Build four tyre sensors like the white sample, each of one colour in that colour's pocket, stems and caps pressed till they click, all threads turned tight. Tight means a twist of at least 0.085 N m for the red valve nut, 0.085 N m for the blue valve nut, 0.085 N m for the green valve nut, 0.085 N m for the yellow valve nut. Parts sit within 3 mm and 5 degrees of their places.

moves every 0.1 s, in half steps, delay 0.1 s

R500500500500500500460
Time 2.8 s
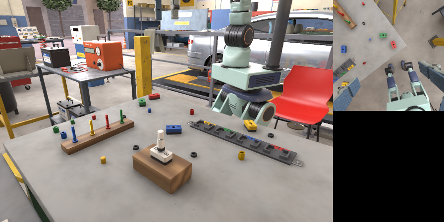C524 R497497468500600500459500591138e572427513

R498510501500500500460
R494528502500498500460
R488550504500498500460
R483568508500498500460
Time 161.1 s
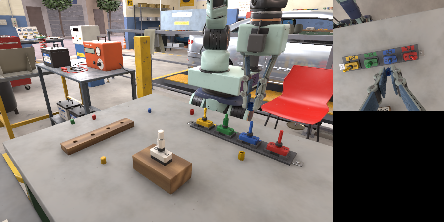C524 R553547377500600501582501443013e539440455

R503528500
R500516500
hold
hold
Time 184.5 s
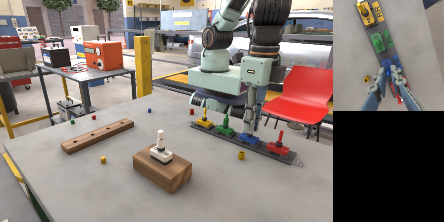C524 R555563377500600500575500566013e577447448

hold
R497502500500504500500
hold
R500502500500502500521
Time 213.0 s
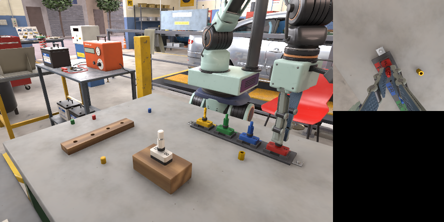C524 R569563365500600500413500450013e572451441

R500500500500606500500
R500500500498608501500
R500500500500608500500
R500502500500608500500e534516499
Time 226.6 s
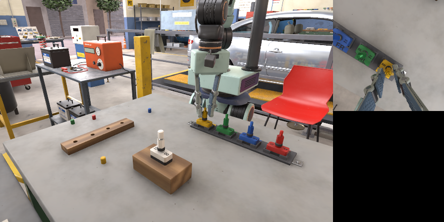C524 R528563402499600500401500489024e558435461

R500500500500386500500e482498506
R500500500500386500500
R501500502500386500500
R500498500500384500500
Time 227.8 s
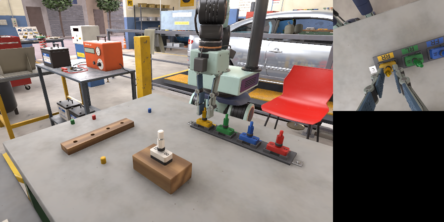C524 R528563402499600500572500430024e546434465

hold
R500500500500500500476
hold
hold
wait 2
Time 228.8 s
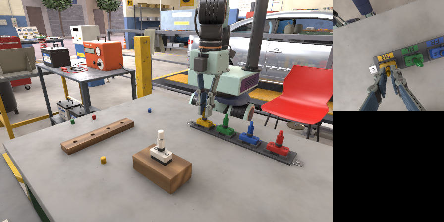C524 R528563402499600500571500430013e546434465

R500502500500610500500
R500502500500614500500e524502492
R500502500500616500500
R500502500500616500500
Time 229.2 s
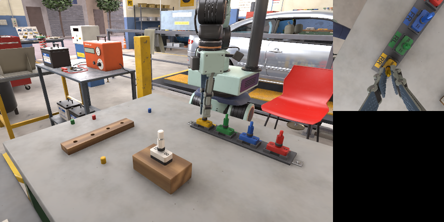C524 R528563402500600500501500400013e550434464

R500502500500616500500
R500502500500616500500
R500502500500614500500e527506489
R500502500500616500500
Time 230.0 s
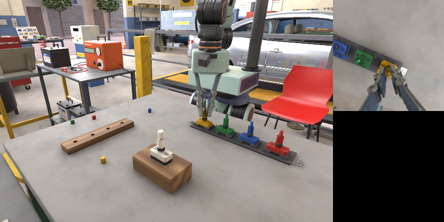C524 R528563402500600500402500518013e560436461

R500502500500616500500
R500502500500616500500
R500502500500616500500
R500502500500616500500e541516484
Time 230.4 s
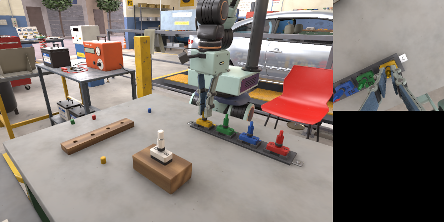C524 R528563402500600500450500586013e566438458

R500502500501614502500
R500502500501614502500
R500502500500616500500
R500502500500616500500e547528479
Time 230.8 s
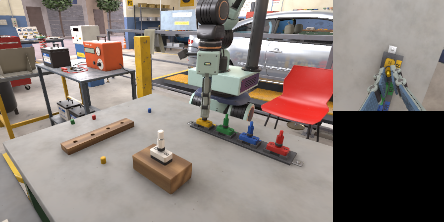C524 R528563402500600500524500597013e575441455

R500504500501616502500
R500504500501606502500
R500502500500566500500
R500502500500522500500
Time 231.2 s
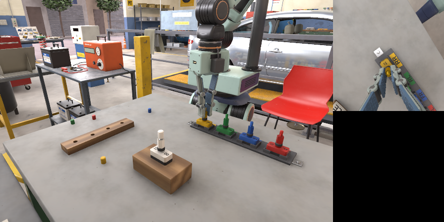C524 R528563402500600500590500544013e585447451

hold
hold
R500502500500500500511
hold
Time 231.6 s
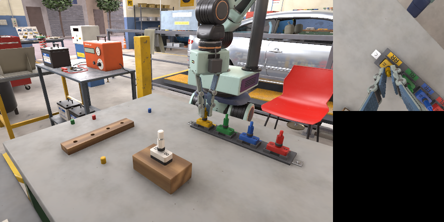C524 R528563402500600500596500526013e586448451

R500502500
hold
R500500500500474500500
R500500500500428500500
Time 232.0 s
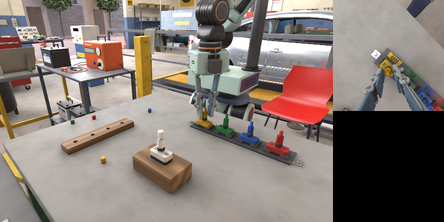C524 R528563402500600500597500526024e586448450

R500500500500396500500e462474516
R500500500500384500500
R500500500500386500500
R500498500500386500500
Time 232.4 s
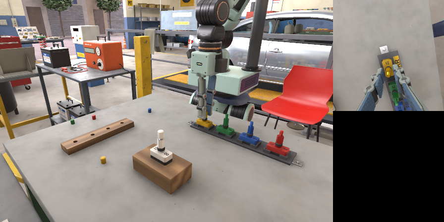C524 R528563402500600500558500581024e578443454

R500498500500386500500e462482516
R500500500500384500500
R500500500500384500500
R500498500500384500500
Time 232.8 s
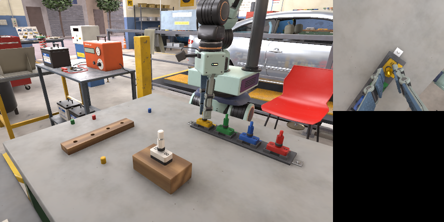C524 R528563402499600500475500597024e569439457

R500500500500386500500e472490509
R500500500502388499500
R500500500502386499500
R499498498500386500500
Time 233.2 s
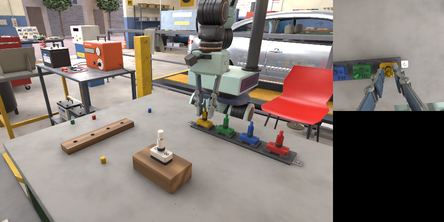C524 R528563402499600500415499553024e562436460

R500500500500384500500
R501500502500386500500e480496507
R500500500500386500500
R500500500500384500500
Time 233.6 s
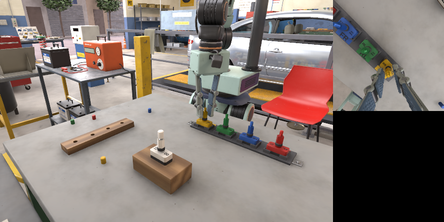C524 R528563402499600500409499459024e556435462

R500500500500384500500
R500500500500386500500
R500500500500388500500
R500500500502386499500e485500504
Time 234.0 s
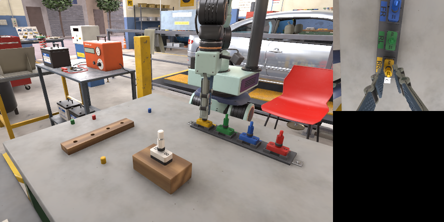C524 R528563402499600500473500404024e551434463

R500500500502384499500
R500500500500384500500
R498498501500410500500
R500500500500458500500
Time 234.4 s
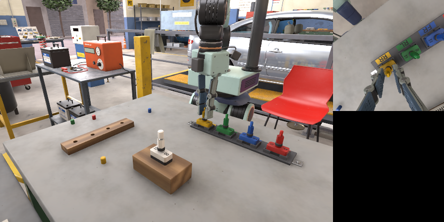C524 R528563402499600500557501418024e547434464

hold
hold
hold
R500500500500500500476
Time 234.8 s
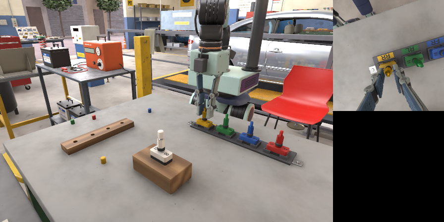C524 R528563402499600500571501430024e546434464

hold
hold
hold
hold
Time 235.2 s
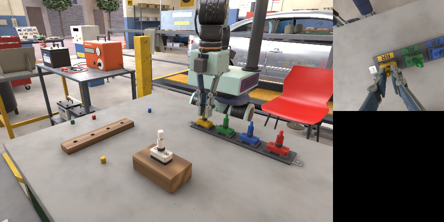C524 R528563402499600500571501430013e546434464

hold
R500500500500528500500
R500500500500574500500
R500500500500604500500e521500494
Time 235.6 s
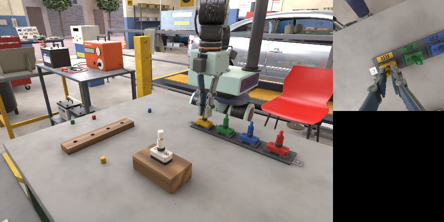C524 R528563402499600500559501420013e546434464

R500500500500614500500
R500500500500614500500
R500500500500614500500
R500500500500616500500
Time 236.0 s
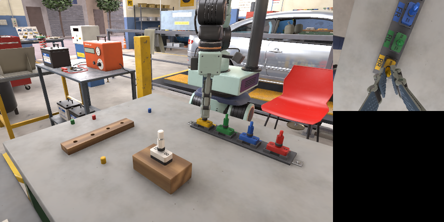C524 R528563402500600500478500402013e550434463

R500500500500614500500e527502492
R500500500500614500500
R500500500501616502500
R500500500500614500500
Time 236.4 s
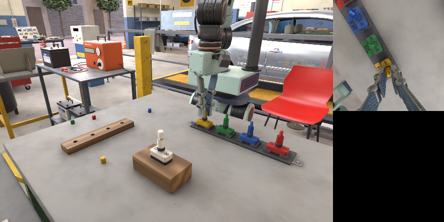C524 R528563402500600500411500454013e555435462

R500500500498614501500
R500500500500614500500e531508491
R500500500500616500500
R499502498500614500500
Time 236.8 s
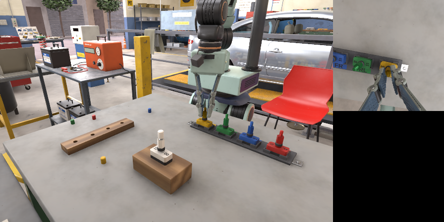C524 R528563402500600500404500529013e561436460

R499500498500614500500
R500500500500616500500
R500502500501614502500e541514484
R500502500501616502500
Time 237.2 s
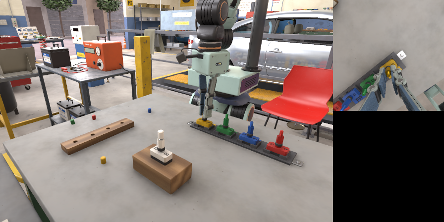C524 R528563402500600500460500592013e567438458

R500502500500616500500
R500502500500614500500e543522484
R500502500500614500500
R500502500501616502500
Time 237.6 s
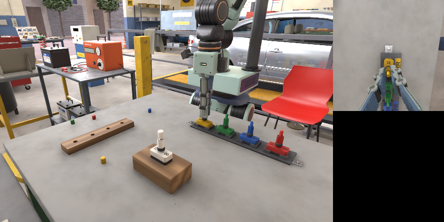C524 R528563402501600500554500584013e576442454

R500502500501616502500e550534480
R500502500500588500500
R500502500500542500500
hold
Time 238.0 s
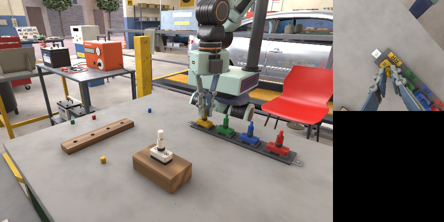C524 R528563402500600500595500531013e585448451

hold
R500502500500498500511
hold
hold
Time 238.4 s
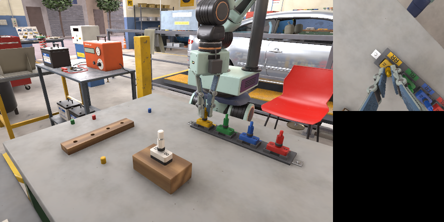C524 R528563402500600500597500526014e586448450

hold
R498500501500492500500
R498500501500454500500
R500500500500412500500
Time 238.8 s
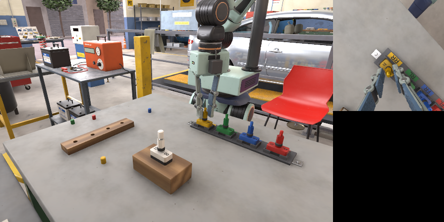C524 R528564402500600500594500533024e585448451

R500498500500394500500e462472516
R500498500500392500500
R502500499500390500500
R500500500500390500500
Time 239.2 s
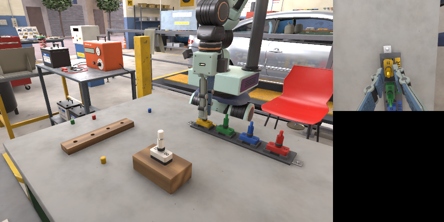C524 R528564402500600500543500590024e577443454

R500498500500390500500
R500498500500390500500e467486513
R500500500500390500500
R500500500500392500500
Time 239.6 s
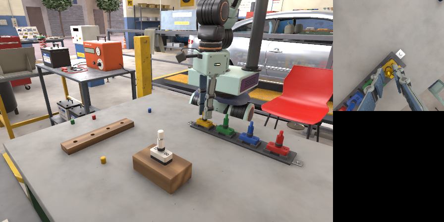C524 R528563402499600500461500592024e569438457

R500500500500390500500
R500498500502388499500
R500500500502390499500e478496507
R500500500500390500500
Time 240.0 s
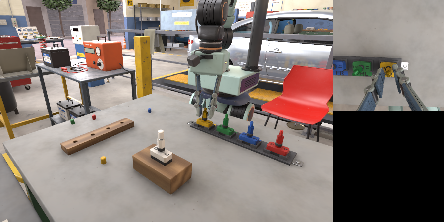C524 R528563402500600500405500533024e561436460

R500500500500390500500
R498500501500388500500
R500500500500390500500
R500498500500390500500
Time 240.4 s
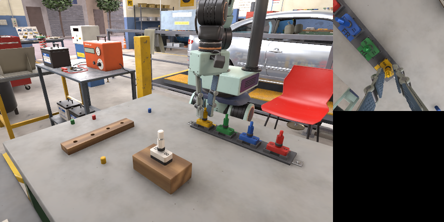C524 R528563402499600500413499452024e556435461

R500500500500390500500e484496505
R500500500500398500500
R500500500500436500500
R500500500500478500500
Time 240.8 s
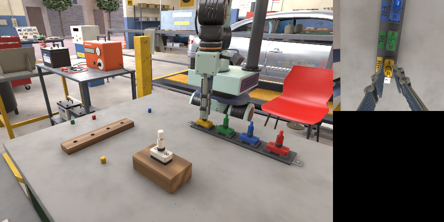C524 R528563402499600500465500406024e552434463

hold
hold
R500500500500500500476
hold
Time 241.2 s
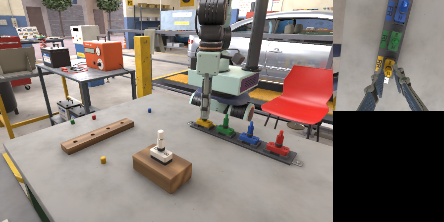C524 R528563402499600500475500403024e551434463

hold
hold
hold
hold
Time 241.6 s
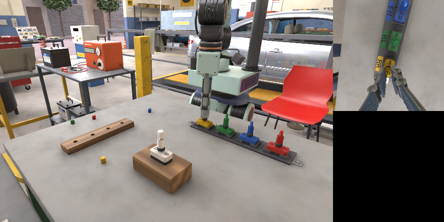C524 R528563402499600500475500403013e551434463

R500500500500508500500
R500500500500546500500
R500500500500586500500
R500500500500604500500
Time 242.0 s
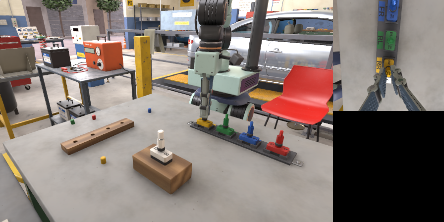C524 R528563402499600500452500412013e552434463

R500500500500608500500e524504492
R500500500500608500500
R500500500500606500500
R500500500500608500500
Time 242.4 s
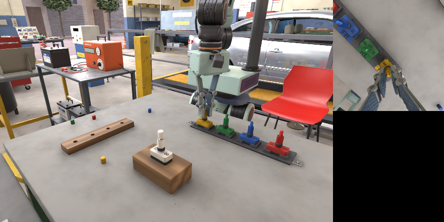C524 R528563402499600500403500474013e556435461

R500500500500608500500e528506491
R500500500500606500500
R500502500500606500500
R500502500500608500500
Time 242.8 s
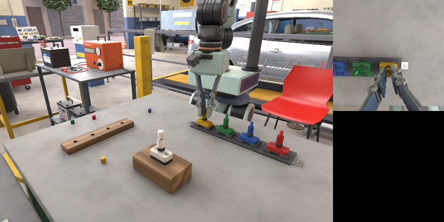C524 R528563402500600500410500544013e562436459

R500500500500608500500e536512488
R500502500500608500500
R500502500500608503500
R500502500501606502500
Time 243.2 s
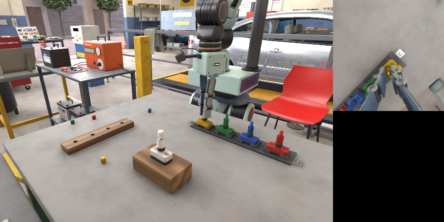C524 R528563402500600500481500598013e569439457

R499502498500606500500
R500502500500608500500e543522484
R500502500500610503500
R500502500501608502500
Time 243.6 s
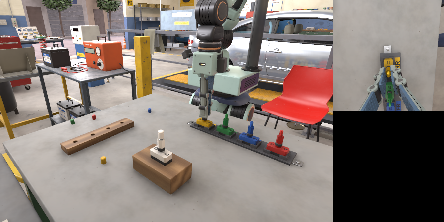C524 R528563402501600500558500581013e576442454

R500502500500602500500
R500502500500564500500
R500502500501524502500
hold
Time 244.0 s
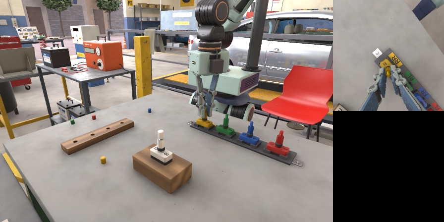C524 R528563402500600500593500536013e584447451

hold
R500502500500502500519
hold
hold
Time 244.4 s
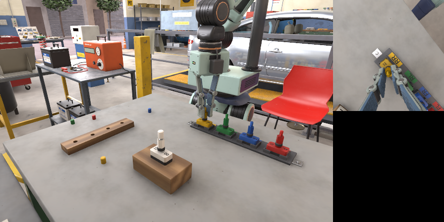C524 R528564402500600500593500536020e584447451

hold
R500496500
R500480500
R498462501500498500500
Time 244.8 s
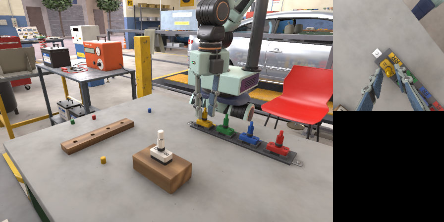C524 R528563402500600500594500535032e584447451

R494442502500482500500e495478529
R482430503500462500500e481470535
R450436508500452500500
R418456515500448500500
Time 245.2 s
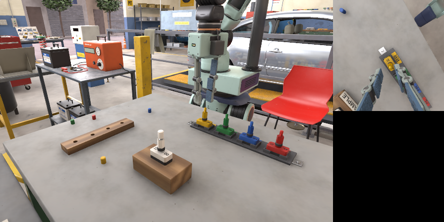C524 R525550403500600500585500552032e582442458

R401476518502446499500
R396492519500446500500
R396504519500448500500
R396510519500448500500
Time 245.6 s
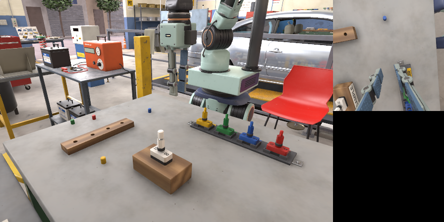C524 R506545406500600500562500579032e568439457

R395512520500448503500
R396512519500448503500
R396512519498446501500e431522472
R396514519500446500500
